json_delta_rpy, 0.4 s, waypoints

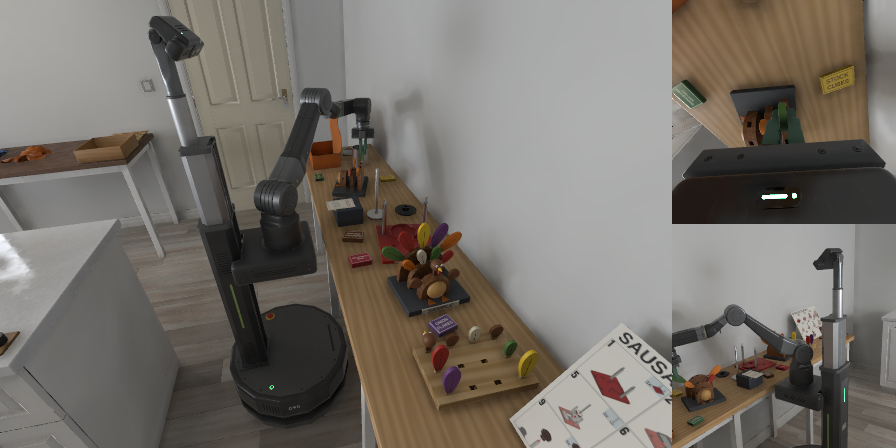R 510 513 150, -4 -13 -99, 94 -35 0, 8. Base. Camera 107 -1051 744, 13 84 -53, 98 -19 -5

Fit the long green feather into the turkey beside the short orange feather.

{"arm": {"position": {"x": -2.3, "y": -7.9, "z": -6.1}, "rotation": {"roll": -0.4, "pitch": 0.1, "yaw": 0.0}, "grip": 0.00}, "base": {"forward": 0.0, "left": 0.1, "turn_left": 0.0}}
